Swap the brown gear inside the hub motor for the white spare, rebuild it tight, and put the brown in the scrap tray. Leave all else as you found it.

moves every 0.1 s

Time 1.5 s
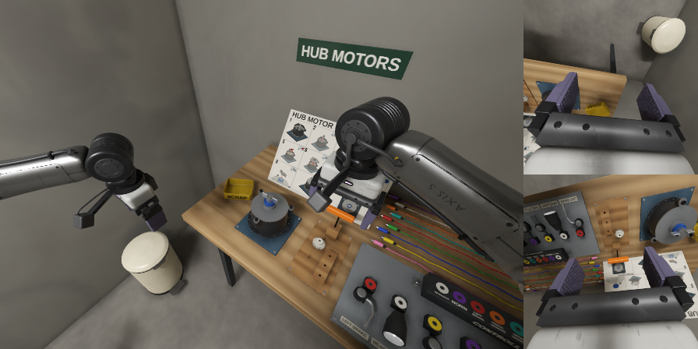C542 R534583314500600500419500558094e576556247 L423607327500600500419500558094e352561286 E536542

hold
B500503500
B500512500
B500523500
B500534500
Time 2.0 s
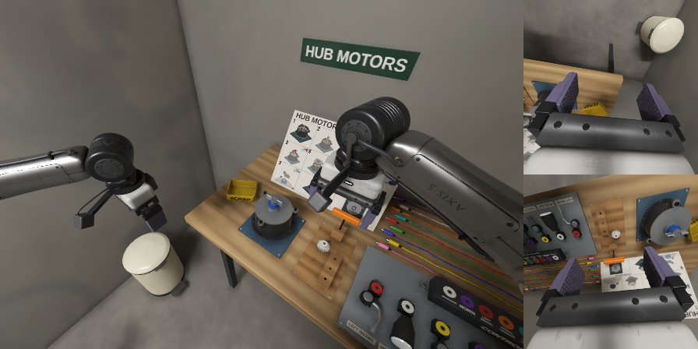C542 R534583314500600500419500558094e577556246 L423607327500600500419500558094e353561285 E536542

B501544500
B501553501
B500559501
B500562500
B501564500
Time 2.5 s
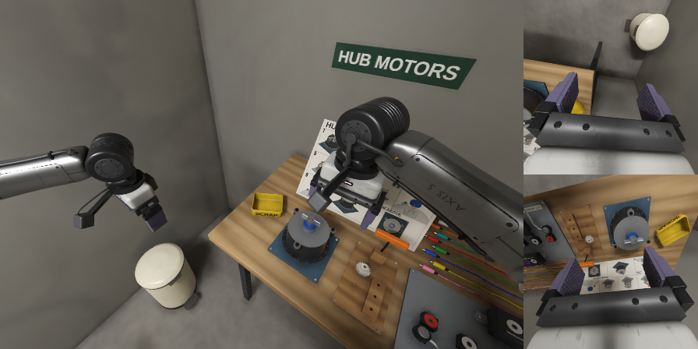C542 R534583314500600500419500558094e576556247 L423607327500600500419500558094e352561286 E536542

B501564500
B500562500
B501557500
B501551501
B500543501
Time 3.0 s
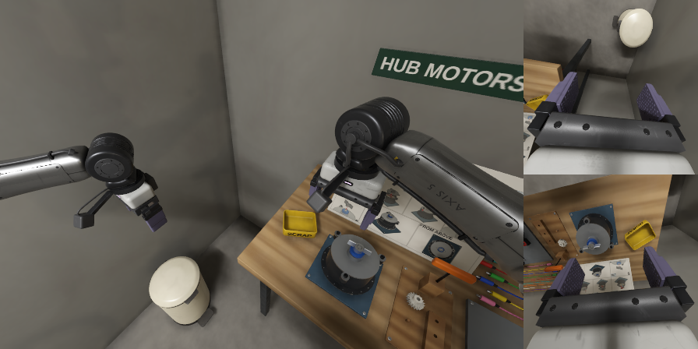C542 R534583314500600500419500558094e578556245 L423607327500600500419500558094e354561284 E536542

B500533500
B500522500
B500511500
hold
hold
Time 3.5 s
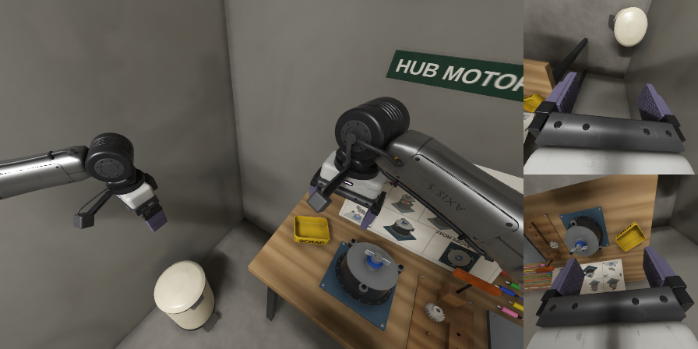C542 R534583314500600500419500558094e576556247 L423607327500600500419500558094e352561286 E536542

hold
hold
hold
hold
hold
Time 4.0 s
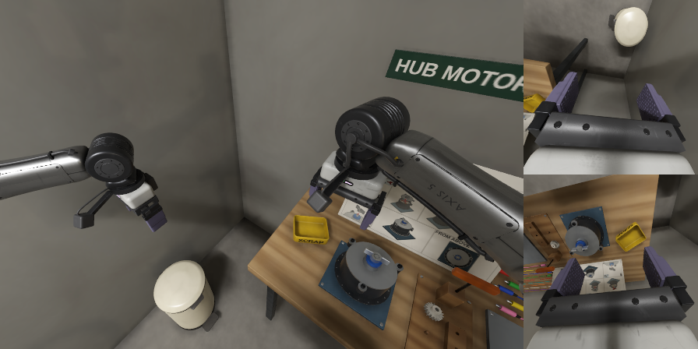C542 R534583314500600500419500558094e576556247 L423607327500600500419500558094e352561286 E536542

E497500
E479502
E449505
E416509
E395511
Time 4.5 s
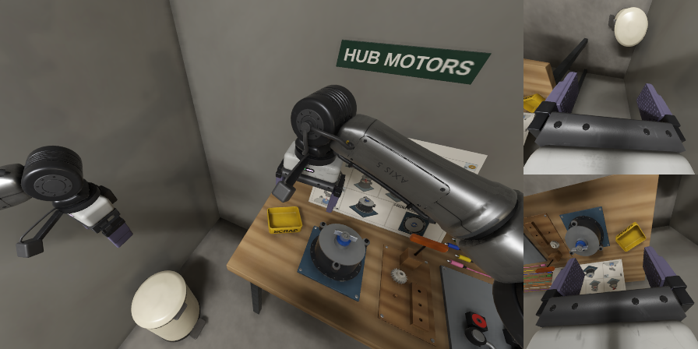C544 R512583321500600500407500537094e569555265 L402607307500600500407500537094e342560251 E523544

E391511
E408509
E440506
hold
hold
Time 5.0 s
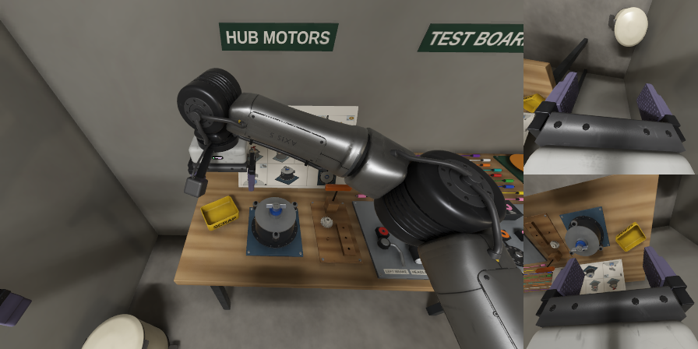C546 R476582321500600500400500499094e550554290 L379606266500600500400500499094e345559191 E500546

hold
hold
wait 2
R510503500500500500460e513496499 L511499505500500500460
R522507500500500500460e525494499 L524499511500500500460
R536511501500500500460e537500499 L538500518500500500460
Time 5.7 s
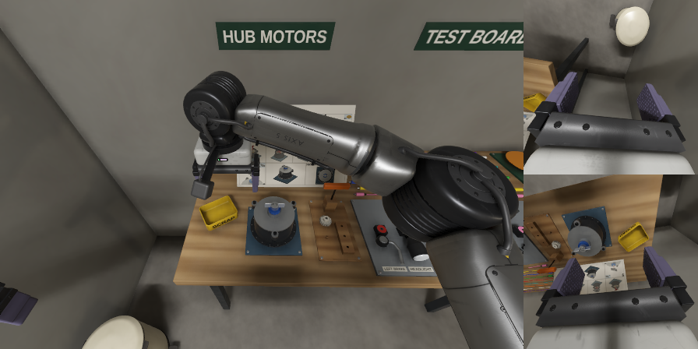C546 R480584320500600500400500499092e555553291 L383605267500600500400500499094e345564196 E500546

R544514501500500500460 L545499521500500500500
R547516501500500500460 L548498522
R548516501500500500460 L549498523500500500460e518541567
R548516501499500500460 L550499523500500500460e522522563
R547516501499501500460 L549498523500501500460e524507558
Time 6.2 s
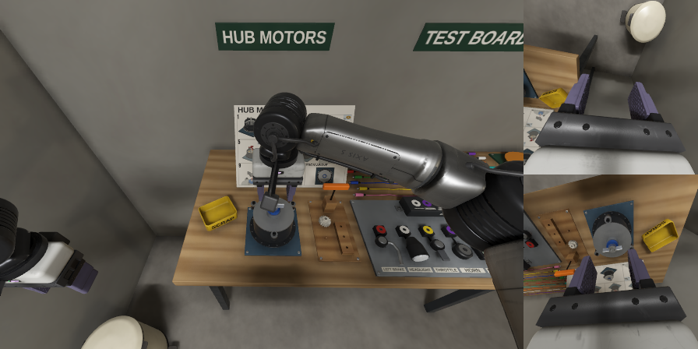C546 R505592321500600500400500499047e579558289 L409605280500600500400500499058e351587230 E500546

R547517500 L549498523500501500460e525497554
R548516500 L549498522500500500460e528489551
R548515501 L549498522500500499460e527483545
R548516501 L549498523e531478543
R547516500 L548498523e532474539
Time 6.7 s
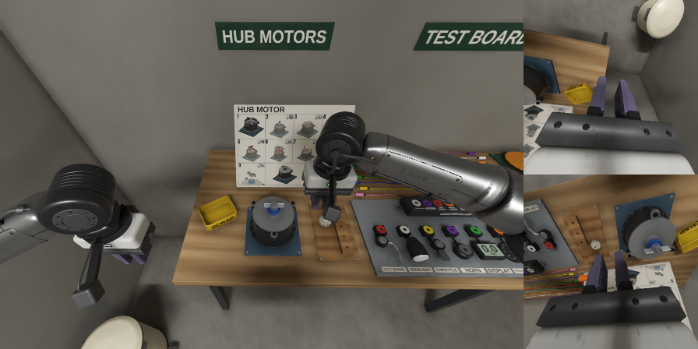C546 R532601322500600500400500500016e602564280 L436603293500600500400500499013e366580258 E500546

R547516500 L549498522e535478537
R546516501 L549499523e540488536
R544515501e516506488 L549499522e542489533
R534510500e520504484 L549497522e544484529
R522507500 L548498523e546489527
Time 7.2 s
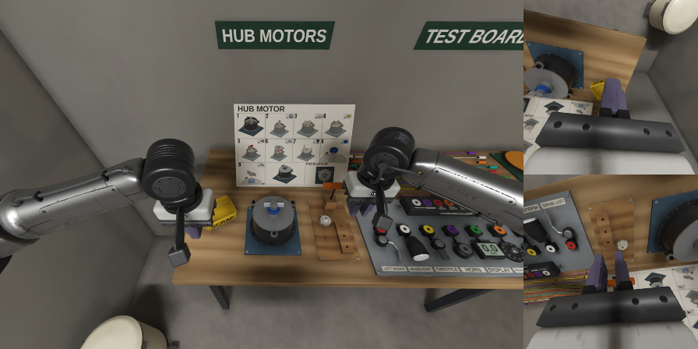C546 R555608322500600500400500500016e617568270 L463602305500600500400500499000e388571277 E500546

R511504500 L548499523e547494524
L549498523
L549497523
L548499523
L546500521500501500500
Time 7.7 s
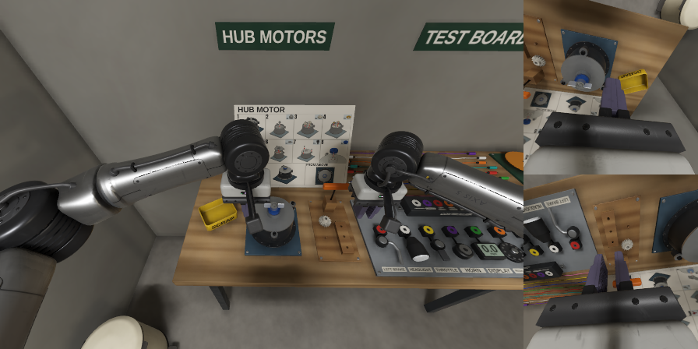C546 R558610322500600500400500500016e619569268 L488601317500600500400500499000e415568289 E500546

L541502519
L527509513
L513515507
L503514503
L500509500
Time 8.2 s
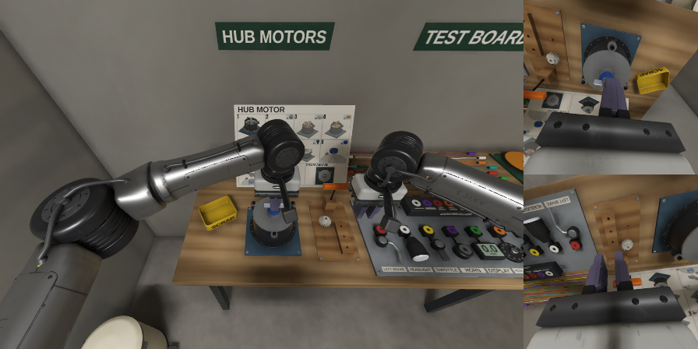C546 R558610322500600500400500500016e619569268 L503606324499600500400499500000e429570291 E500546

L500504500
hold
hold
hold
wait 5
L501512500
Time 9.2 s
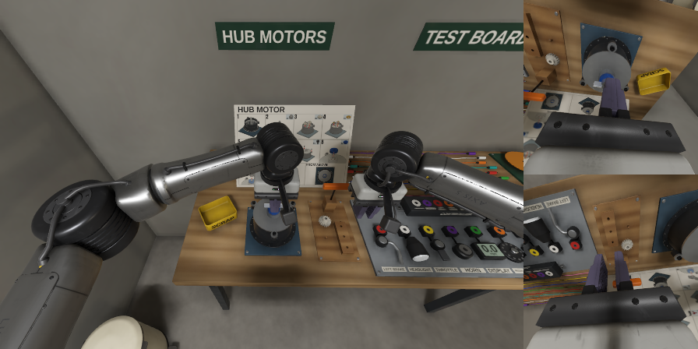C546 R558610322500600500400500500016e619569268 L503607324500600500400500500000e429571291 E500546

L501524500e499510500
L501526499
L503521500
L511513505
L518504511
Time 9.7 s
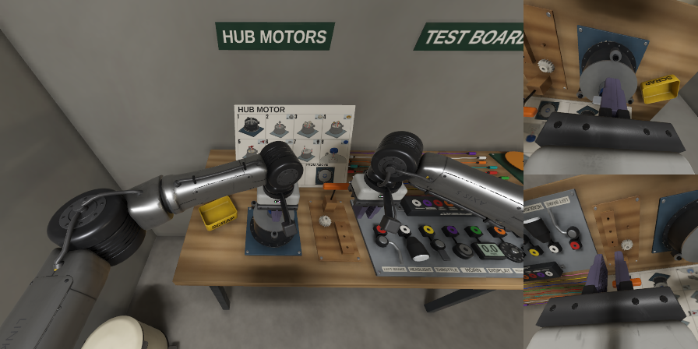C546 R558610322500600500400500500016e619569268 L504618325500600500400500500000e431576291 E500546

L518499519
L512499525
L502499529501500499500
L494499530
L486499525
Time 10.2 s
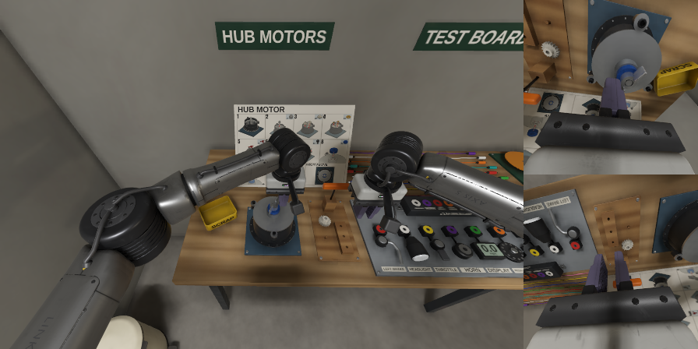C546 R558610322500600500400500500016e619569268 L509618338500600500400500500000e442576291 E500546

L480500515
L476500504e479496501
L475500494e471497500
L478500483
L486501474
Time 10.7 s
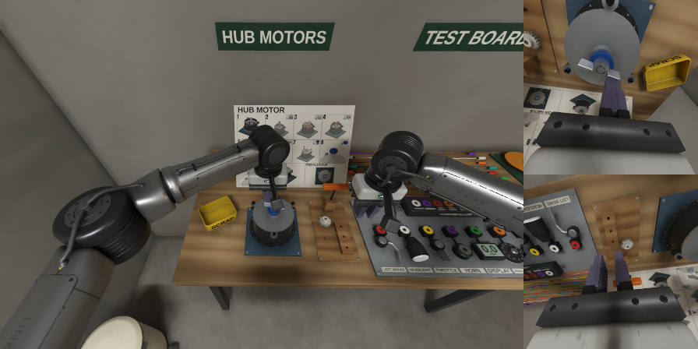C546 R558610323500600500400500500016e619569268 L498618339501600501400501500000e431576291 E500546

L496501469
L505500469
L514500475
L520500484
L524500495
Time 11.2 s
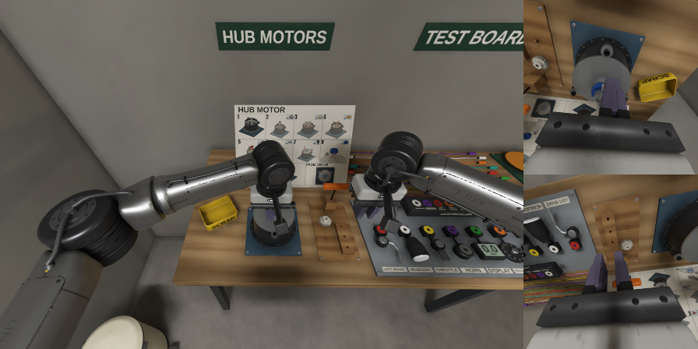C546 R558610322500600500400500500016e619569268 L502618325500600501400500500000e427577291 E500546

L525500504
L522500515
L516499525
L506499530
L496499531
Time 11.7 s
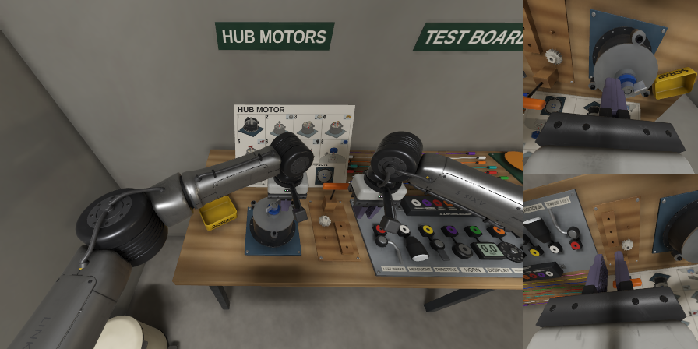C546 R558610322500600500400500500016e619569268 L511618333500600500400500500000e441576292 E500546

L486499526
L480500518e493495501
L476500507
L475500497
L478500485
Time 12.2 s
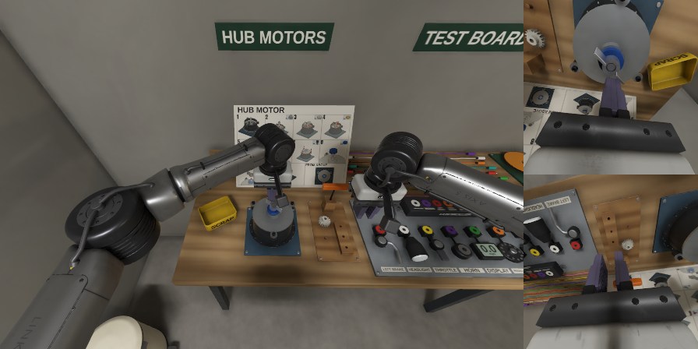C546 R558610322500600500400500500016e619569268 L501618341501600500400501500000e435575291 E500546

L484501476
L494501470
L503501469
L512500473
L519500481
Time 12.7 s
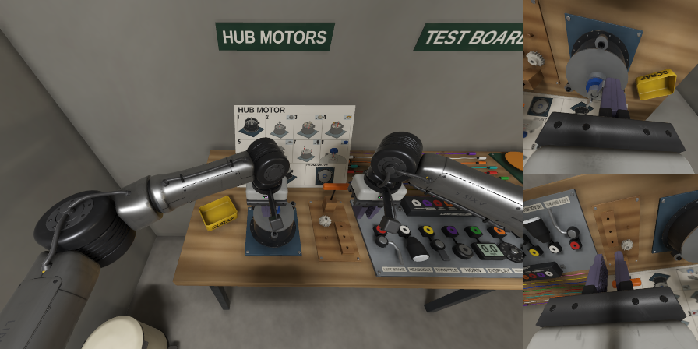C546 R558610322500600500400500500016e619569268 L499618327500600501400500500000e426577291 E500546

L524500492
L525500502e524495502
L522500513
L517499523
L508499529
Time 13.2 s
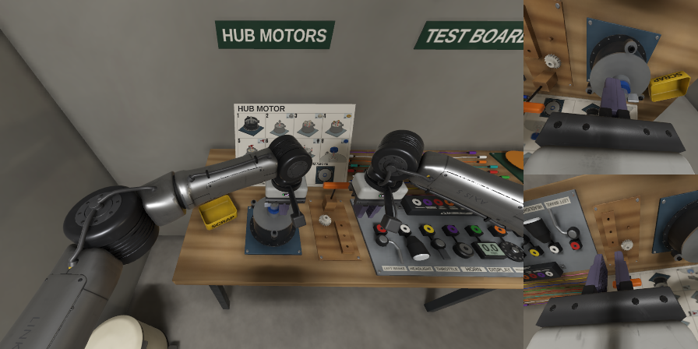C546 R558609322500600500400500500016e619569268 L510617330500600500400500500000e438575292 E500546

L499499532
L488499528
L482500520
L477500509
L475500498
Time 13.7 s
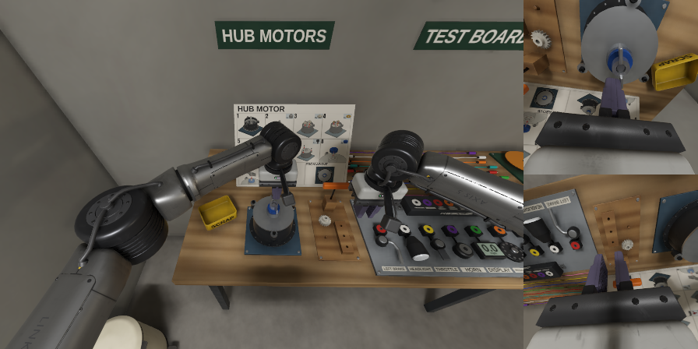C546 R558609322500600500400500500016e619569268 L504617342501600500400501500000e439575292 E500546

L476500488
L482500478e471500499
L491501471e475497498
L500501469e483501498
L510501472e497501500
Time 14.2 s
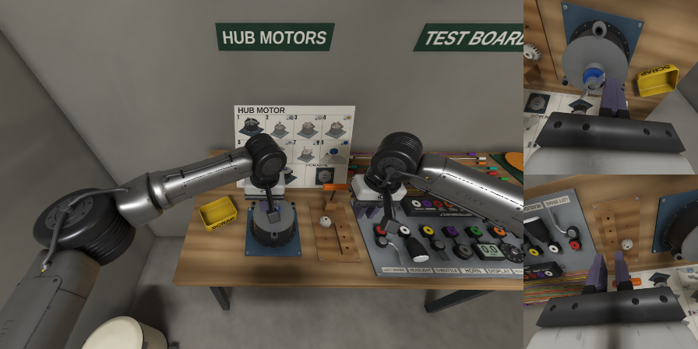C546 R558610322500600500400500500016e619569268 L497618330501600501400501500000e426576291 E500546

L518499478e508501501
L523499490e518500502
L525500500
L523500511
L519500521
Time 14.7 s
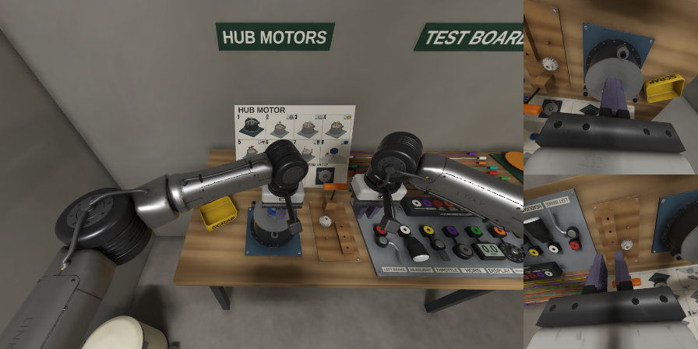C546 R558610322500600500400500500016e619569268 L507618326500600500400500500000e435576291 E500546

L509499528
L500499531
L490499529
L484500522
L478500511
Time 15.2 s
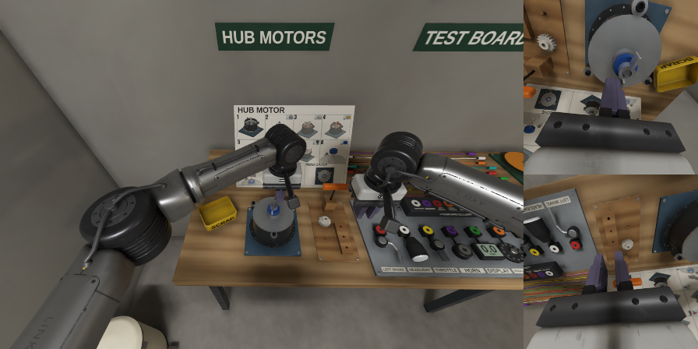C546 R558610322500600500400500500016e619569268 L507617341501600500400501500000e442575291 E500546

L475500501
L476500491
L480500481e469498499
L489500472
L498500469
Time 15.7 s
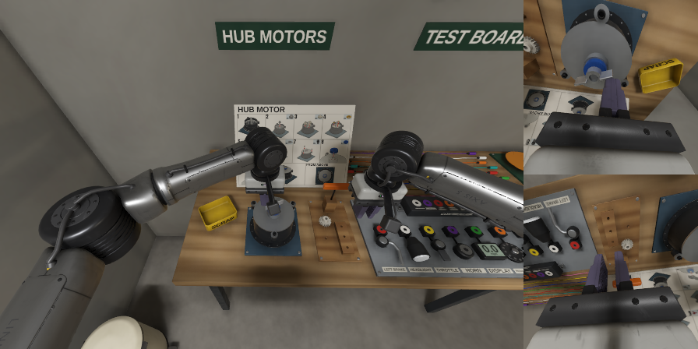C546 R558609322500600500400500500016e619569268 L497616335501600501400501500000e427575291 E500546

L508501471
L516501477
L522500487
L525499497
L524500508
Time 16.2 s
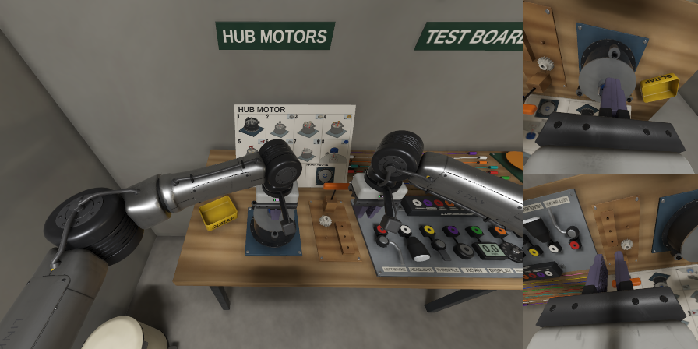C546 R558609322500600500400500500016e619569268 L505617325500600500400500500000e431576291 E500546

L520500519
L512499527
L503499531
L493500528
L486499523
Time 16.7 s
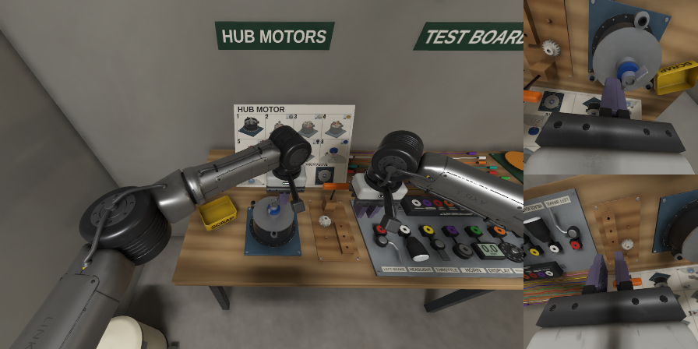C546 R558609322500600500400500500016e619569268 L510617337500600500400500500000e442575291 E500546

L489495513
L496491505e499491501
L500493500
L501497500
L500500500
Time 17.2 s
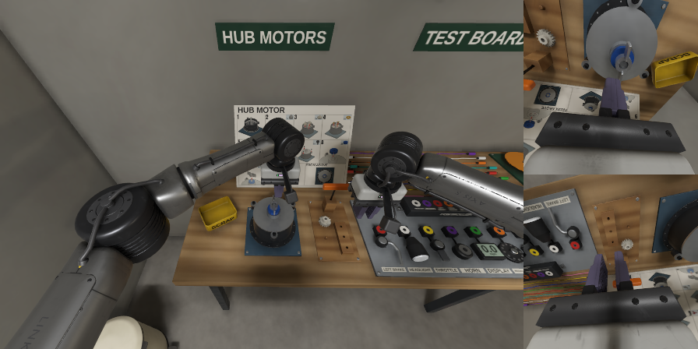C546 R558610322500600500400500500016e619569268 L506614342500600500400500500000e442573291 E500546

hold
L499500499500500500518
L497500492
L495500484
L493500481
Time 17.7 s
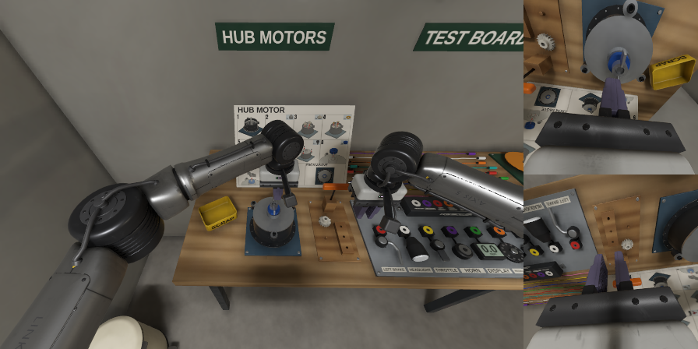C546 R558610322500600500400500500016e619569268 L505614338500600500400500500002e438574292 E500546

L493501482
L496503489
L499506496
L500507500
L500506500
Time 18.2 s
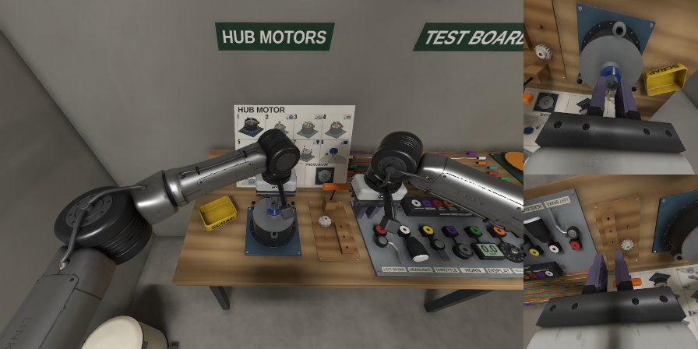C546 R558610322500600500400500500016e619569268 L504616333500600500400500500018e433575291 E500546

L500504500
hold
hold
hold
L500499500500499500482
hold
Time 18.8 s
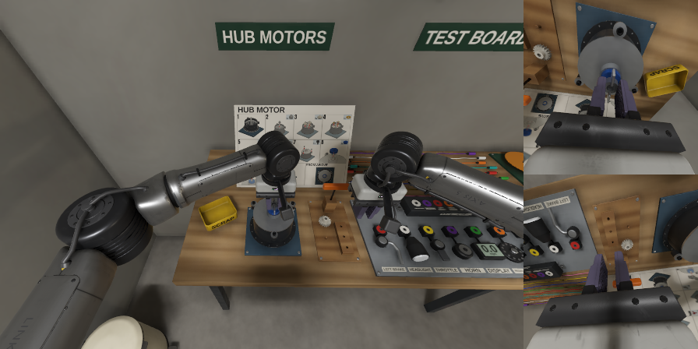C546 R558610322500600500400500500016e619569268 L503617333500600500400500500018e433576291 E500546

hold
hold
hold
hold
L500500500500489500500
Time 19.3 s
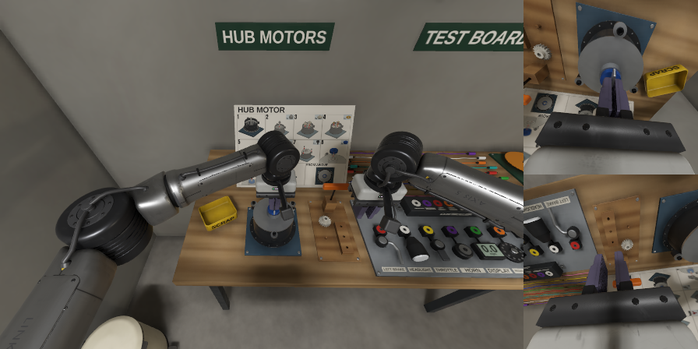C546 R558610322500600500400500500016e619569268 L504617333500600500400500497003e433576291 E500546

L500499500500467500500
R495501503e500501500 L500493500500464500500e500494500
R486501509 L499483500500482500500
R475501516 L493478500500498500500
R466502522 L485483499500506500500
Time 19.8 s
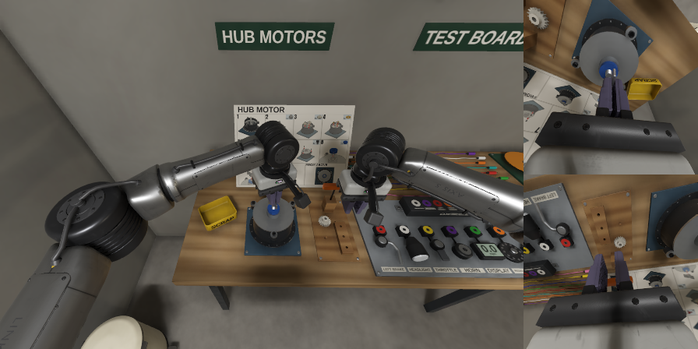C546 R550610327500600500400500500016e613569273 L502610333500600501407501463003e432572291 E500546

R460503525 L475496496500510500500
R458503525 L465512494500513500500
R458504525 L461525493499515500500
R458504526501501500500 L462533494499515500500
R461507524 L467539495500514501500
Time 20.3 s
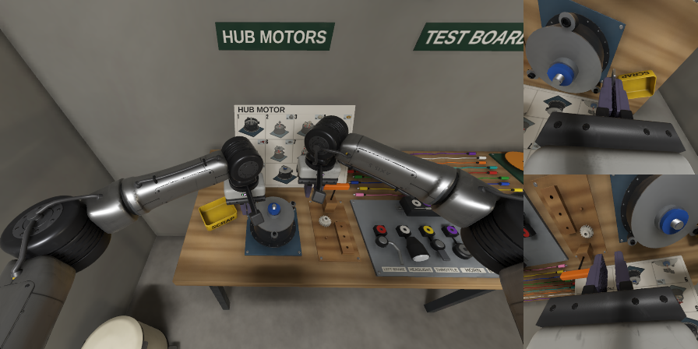C546 R527612341500600500400500501016e591570286 L483621330500600500401500488003e414578288 E500546

R466513521 L472543495500511500500e474520491
R476518515 L480546496500508500500e482521492
R488520508 L487547498500505500500e491522494
R498517502 L494543499500503500500e497520496
R501511500 L499533499
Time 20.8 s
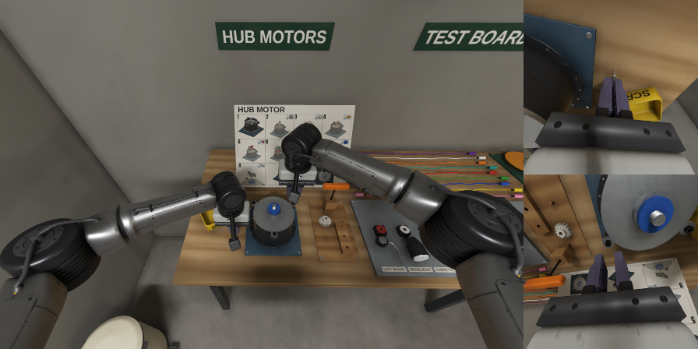C546 R518621346500600500400500501016e577574290 L475645328500600500400500500003e406589285 E500546

R501505500 L500521500
R500502501 L500512501
L500506500
hold
hold
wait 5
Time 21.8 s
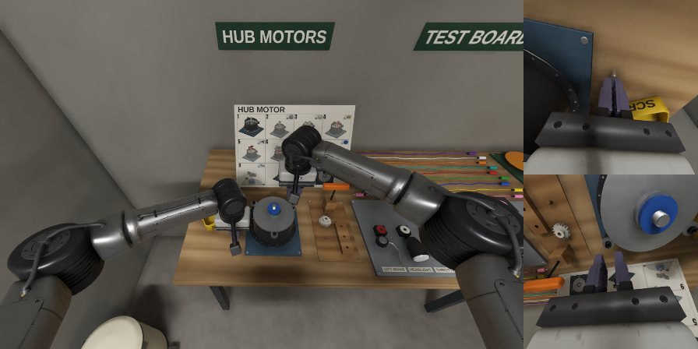C546 R518622347500600500400500501016e578575290 L475649328500600500400500500003e407593284 E500546

R500500499500500499497 L500502500500500500515
hold
R500500500
hold
hold
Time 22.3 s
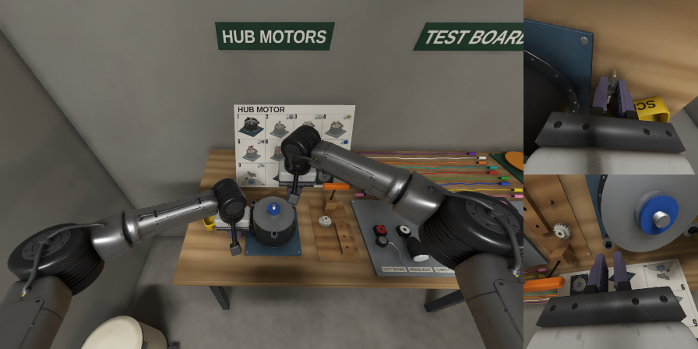C546 R518622347501600500400501501013e577575290 L475650329500600500400500500018e407593284 E500546

hold
R500503500 L500495500
R500509499 L499486500
R500513499 L495474499
R500512500 L488464497
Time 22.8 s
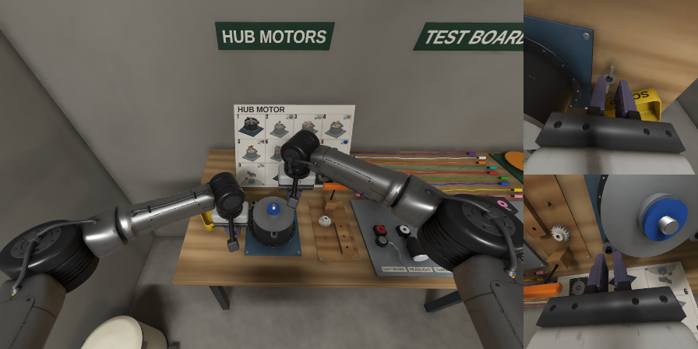C546 R518625346501600500400501501013e577577290 L474644328500600500400500500018e405590284 E500546

R502508500 L480460496
R505504500 L474462494e476477493
R505501491500499500500 L470464493
R504501474 L469465493
R501501470 L471467492
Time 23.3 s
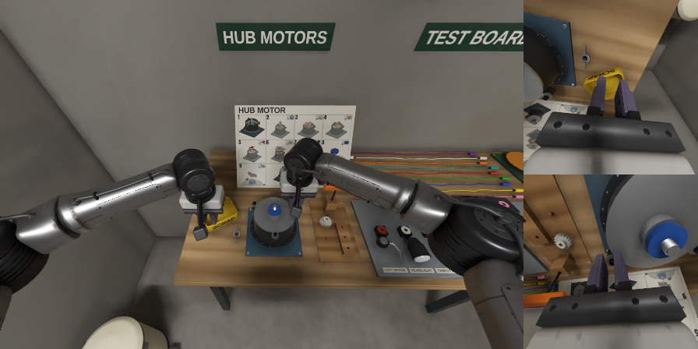C546 R519627340500600501400500500014e582578289 L458621325500600501400500500018e392579279 E500546

R494501482 L472469492
R492501504 L475473494
R494501526499500500500 L481480496
R500500531 L488487499
R507499518
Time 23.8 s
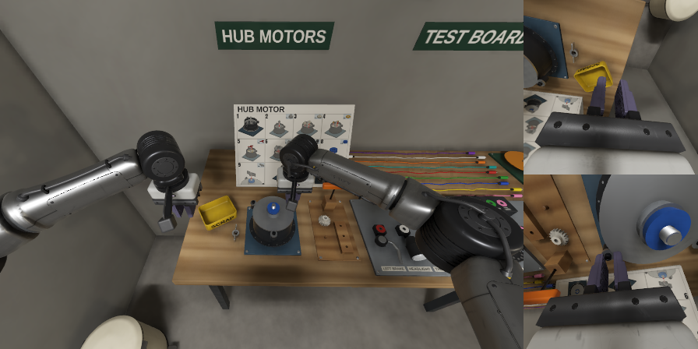C546 R518628346500600500400500500013e578578290 L448610322500600500400500500018e383573273 E500546

R509499496
R507500473
R501501468
R494501481
R492501503
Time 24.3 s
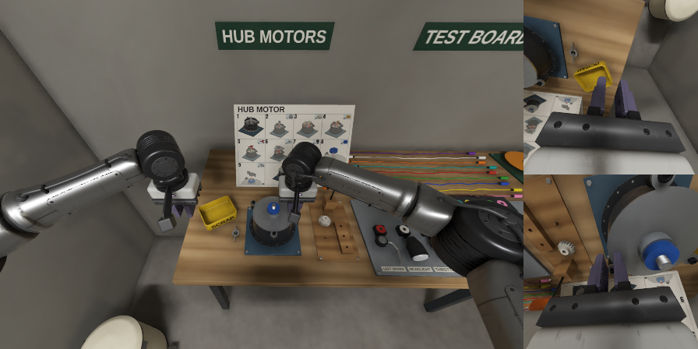C546 R518627338500600501400500500013e583578289 L448610322500600500400500500018e382573274 E500546

R494500527
R500499532
R506499518
R509500495
R507500473e523496494
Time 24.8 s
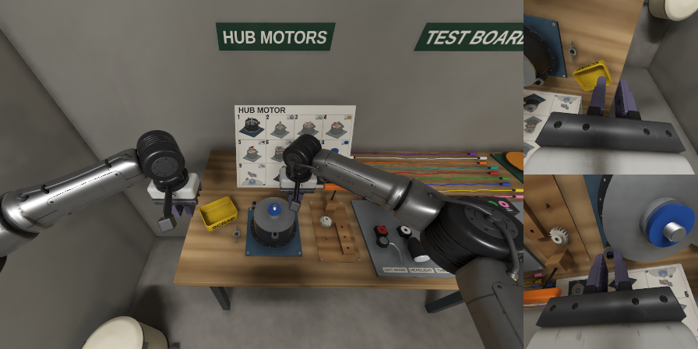C546 R519627344500600501400500500014e580578289 L448610322500600500400500500018e383573273 E500546

R501501469
R495501481
R492501504
R493500528
R500499531
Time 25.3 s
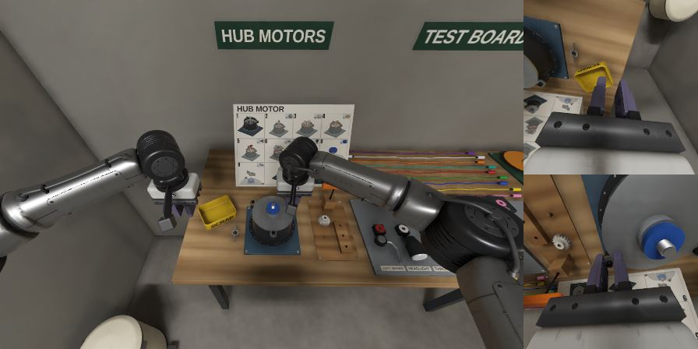C546 R517628344501600500400501500013e579577290 L448610322500600500400500500018e382573274 E500546

R506499518
R509499495
R507500472
R501501468
R494501482
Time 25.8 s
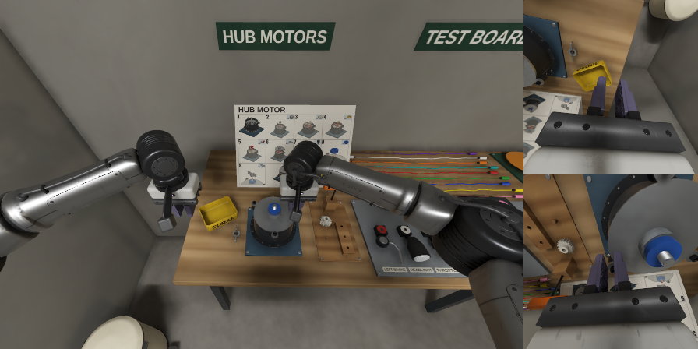C546 R519627339500600501400500500013e584577288 L448610322500600500400500500018e383573273 E500546

R492501505
R494500527
R500499531
R506499518
R509499495
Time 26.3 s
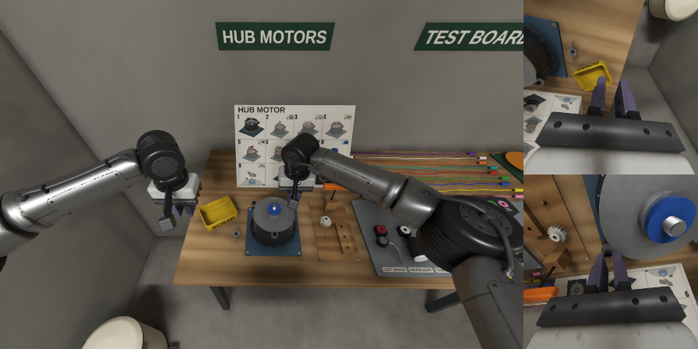C546 R519627347500600500400500500013e578578290 L448610322500600500400500500018e383573273 E500546

R507500472
R501501469
R495502482
R492501505
R493499527
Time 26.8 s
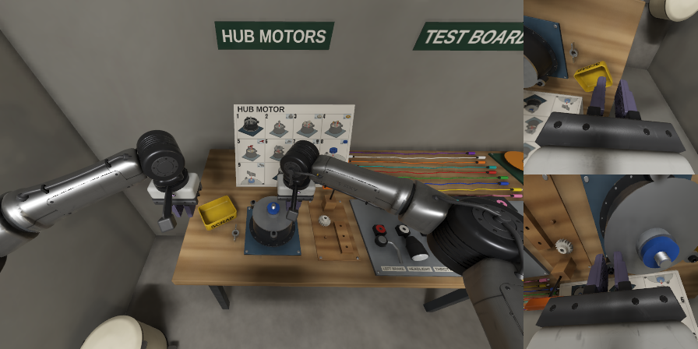C546 R517628341500600500400500500014e582578289 L448610322500600500400500500018e382573274 E500546

R500499530
R507499515
R509500498 L499500499
R507500486
R503499485
